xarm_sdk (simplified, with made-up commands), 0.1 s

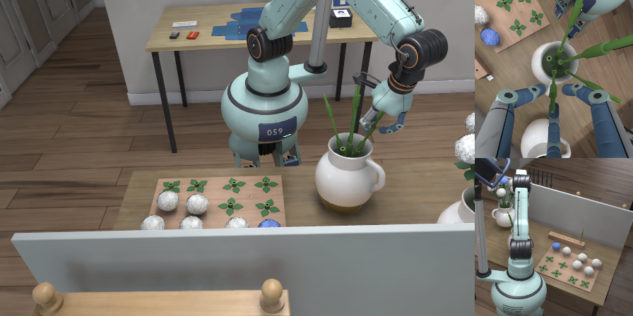R 454 116 340, -35 -4 -93, -21 98 4, 31, tips 0 -24 147, 20 12 146, -20 12 146. Base. Camera 1179 -424 930, -76 18 -63, 28 96 -6
arm.set_servo_cartesian([454.1, 116.1, 339.6, 177.8, -20.7, -167.0])
arm.set_gripper_position(183)
arm.move_thumb(0.0, -23.5, 146.6)
arm.move_index(20.1, 11.9, 146.1)
arm.move_middle(-19.9, 11.7, 146.1)
base.move(0.0, 0.0, 0.0)

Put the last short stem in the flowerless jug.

arm.set_servo_cartesian([466.1, 115.1, 368.6, 177.8, -20.8, -167.0])
arm.set_gripper_position(184)
arm.move_index(20.5, 11.8, 146.3)
arm.move_middle(-20.1, 11.9, 146.2)
